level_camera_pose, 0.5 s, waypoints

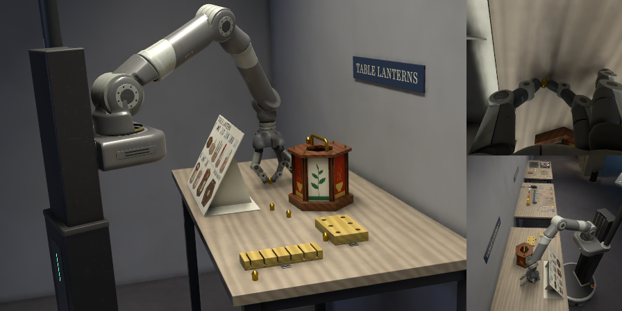R 98 581 2086, 0 100 0, 95 0 31, 10, tips 0 -19 176, 30 107 171, 0 15 178, -30 112 167. Base. Camera 614, -1 23 97, 100 6 0
R525645771500600500595500531010t500500500i500500500m500500500r500500500 B500500500

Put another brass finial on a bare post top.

R541628770500600500599500511000t500511496i500502499m500486494r500488507
